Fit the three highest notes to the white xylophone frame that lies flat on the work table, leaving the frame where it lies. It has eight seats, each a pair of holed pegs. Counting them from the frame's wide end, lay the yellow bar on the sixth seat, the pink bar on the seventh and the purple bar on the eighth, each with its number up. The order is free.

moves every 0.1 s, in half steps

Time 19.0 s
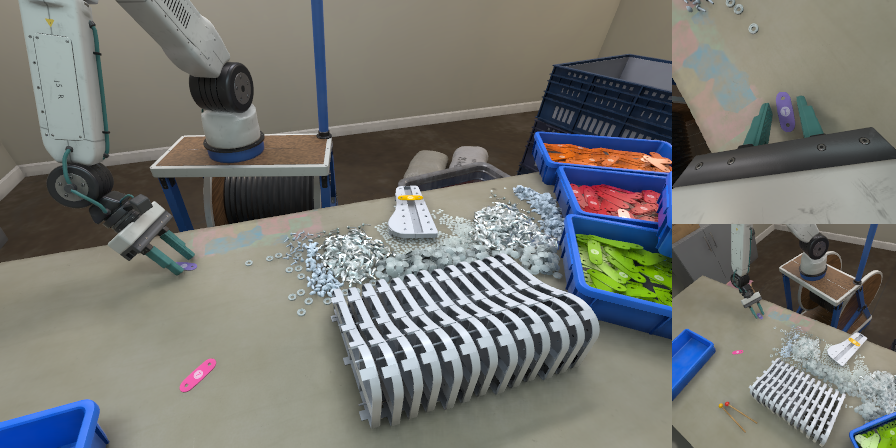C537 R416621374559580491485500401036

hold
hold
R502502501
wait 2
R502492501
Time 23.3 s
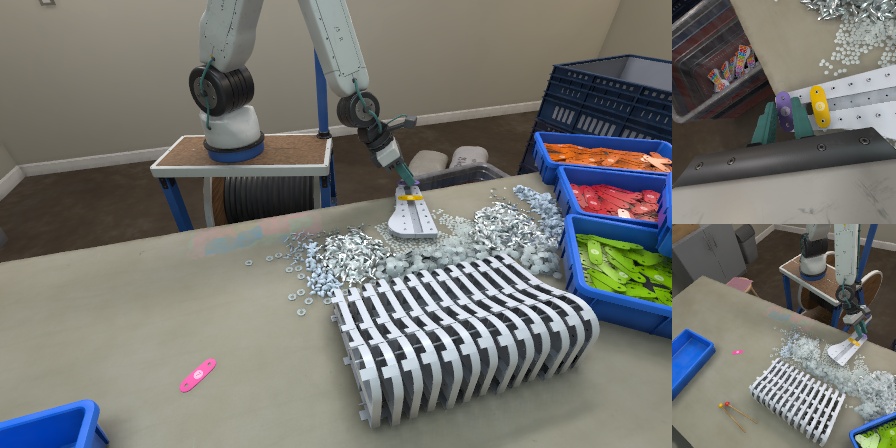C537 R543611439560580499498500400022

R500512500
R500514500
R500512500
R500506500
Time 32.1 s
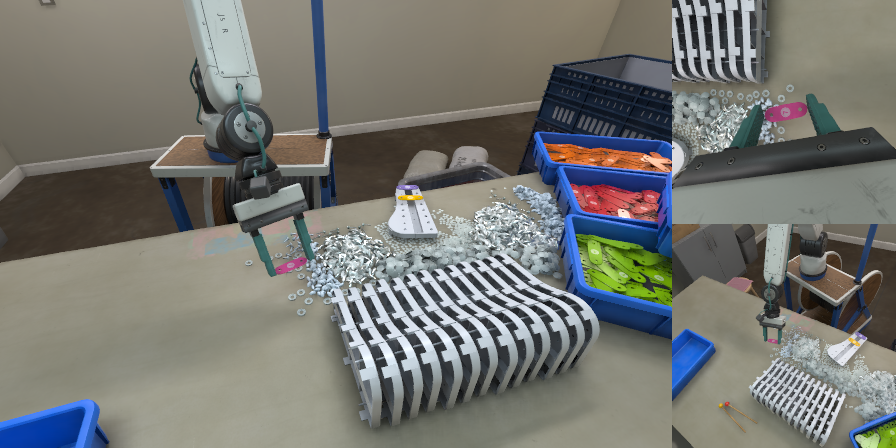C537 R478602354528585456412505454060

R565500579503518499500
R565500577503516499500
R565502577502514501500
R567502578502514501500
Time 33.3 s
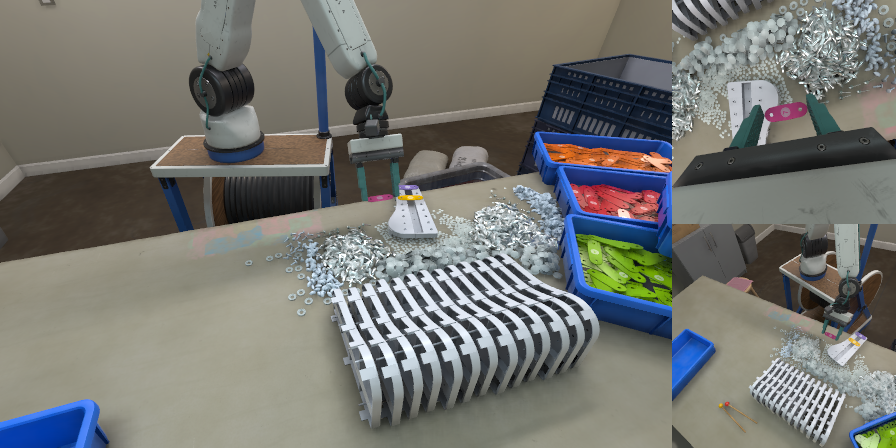C537 R519602404511587452401504485060

R565504577503516499500
R565510577502516501500
R563516574503516504500
R552526560503510504500
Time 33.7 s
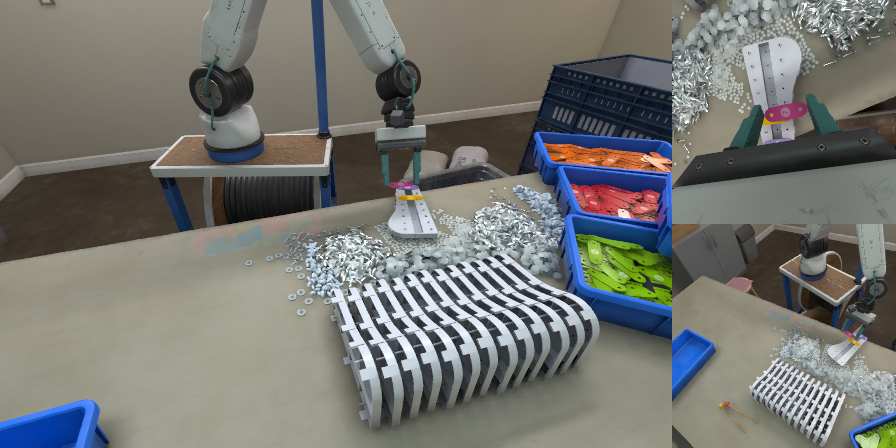C537 R535604423503588452400503500060

R539532545503504504500
R522530528503502504500
R511522514501500503500
R505512504
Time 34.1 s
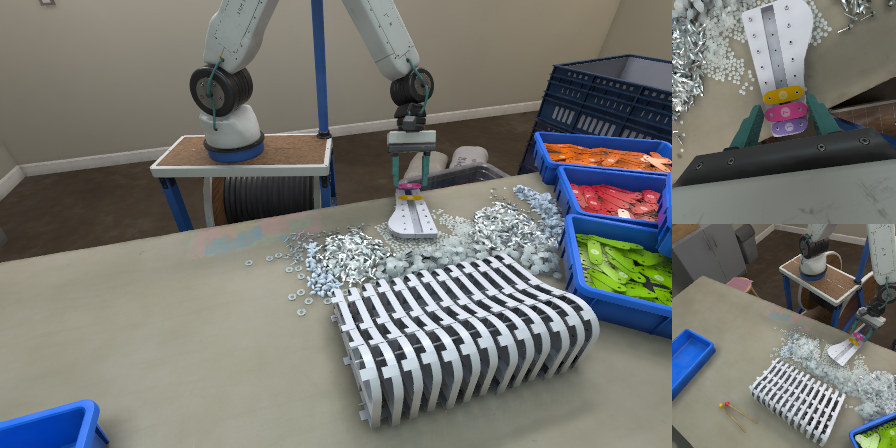C537 R541610430500588453400501502060

hold
hold
hold
R498502499
R499506497
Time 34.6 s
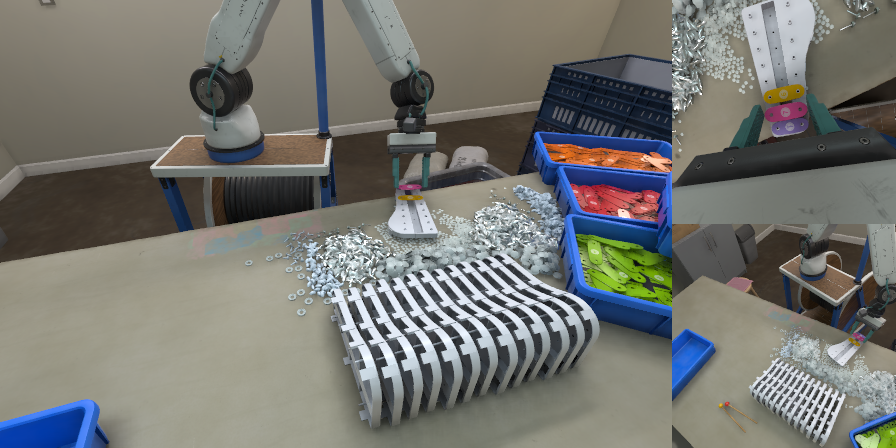C537 R541612430500588453400501502060

R499512497
R499516497
R500512500
R500506500
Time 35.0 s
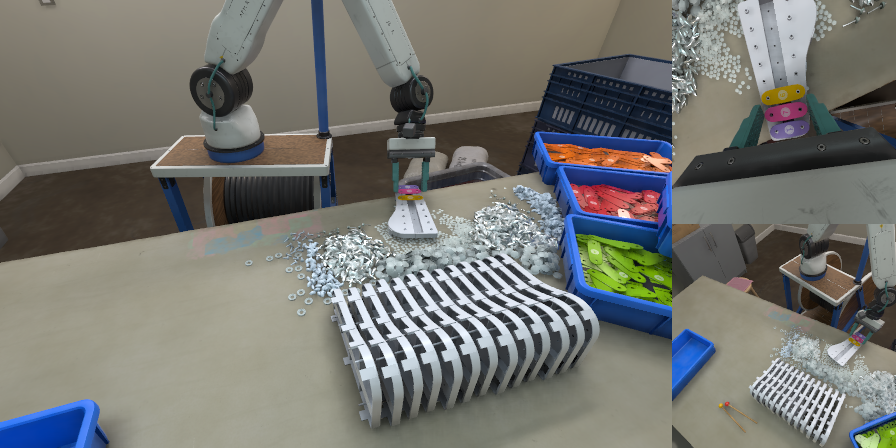C537 R541614430500588453400500502060

R500504500
hold
hold
hold
R500500500500500500510
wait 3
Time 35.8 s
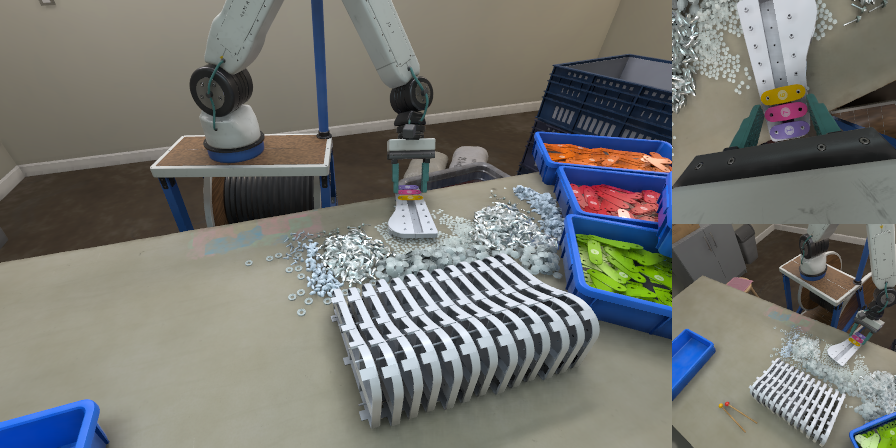C537 R541615430500588453400500502060

hold
hold
hold
hold
R500490500
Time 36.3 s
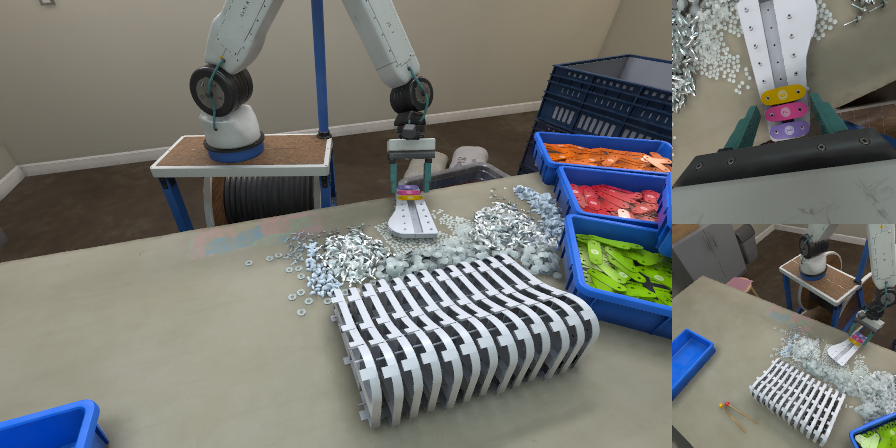C537 R541615430500588453400500502070

R500478500
R498462499
R498446499
R495428497
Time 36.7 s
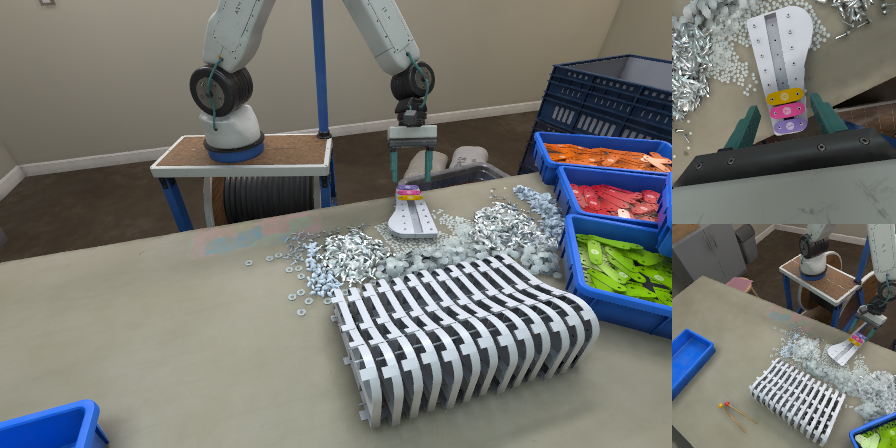C537 R541605430500588453400501501070

R492416494
R491422491
R491438491
R493458492
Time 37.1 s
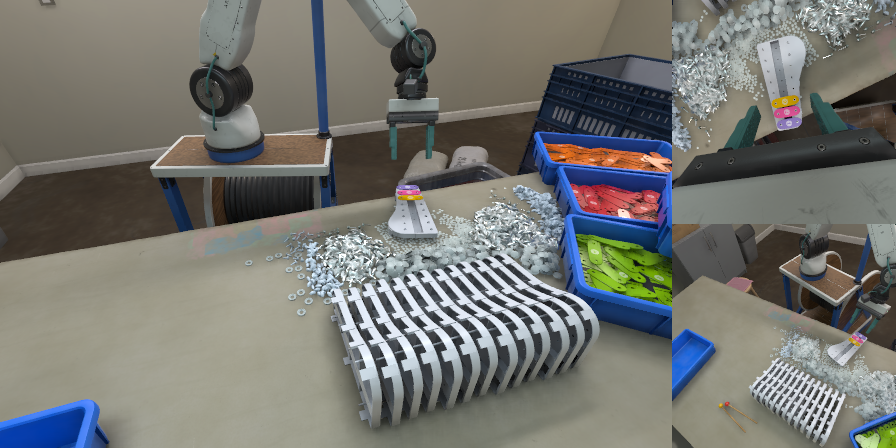C537 R539589428500588453400501501070

R495476496
R499490497
R500496500
hold
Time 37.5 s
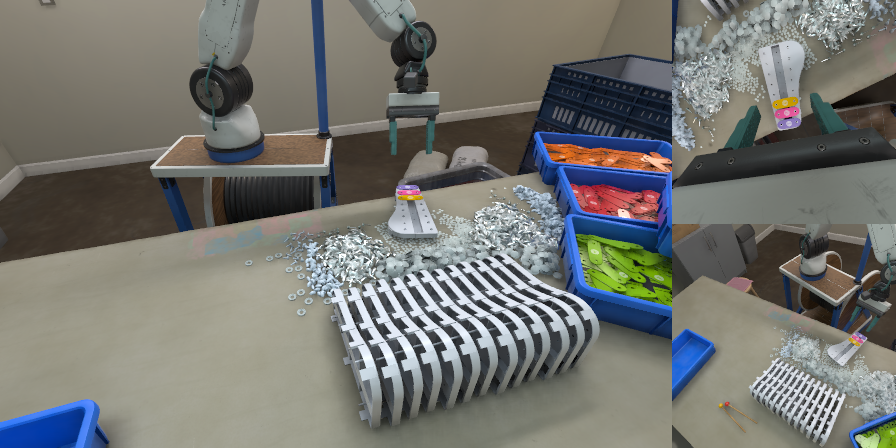C537 R539587428500588453400501502070

hold
hold
hold
hold
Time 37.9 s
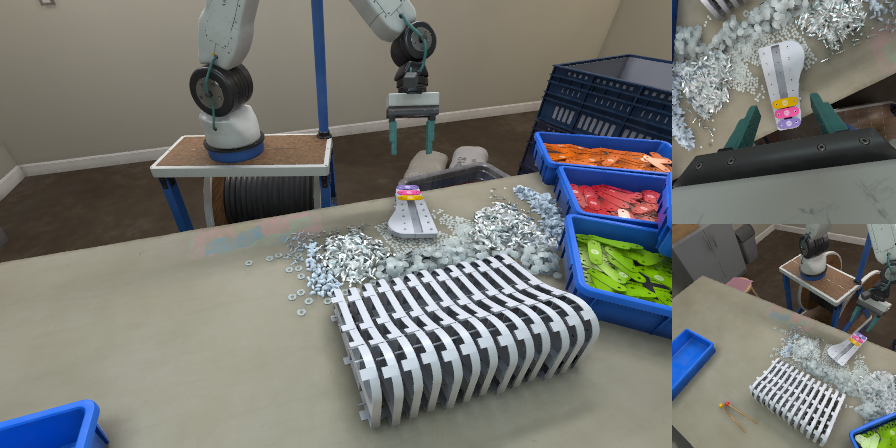C537 R539587428500588453400501502070

hold
hold
hold
hold
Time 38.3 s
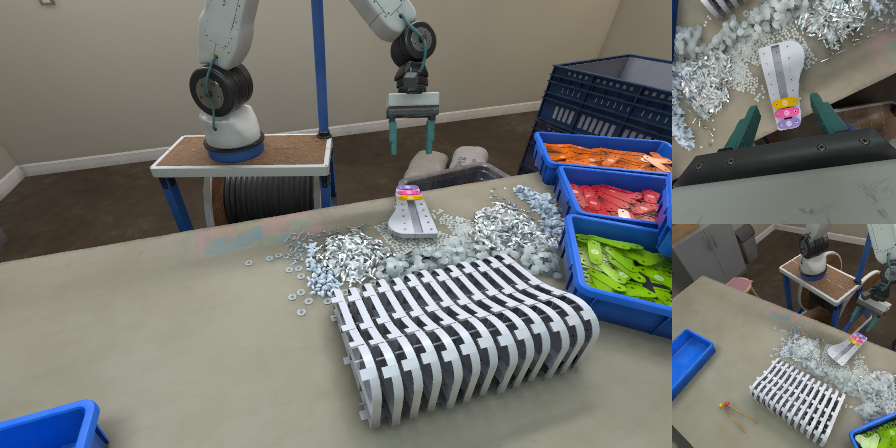C537 R539587428500588453400500502070

done
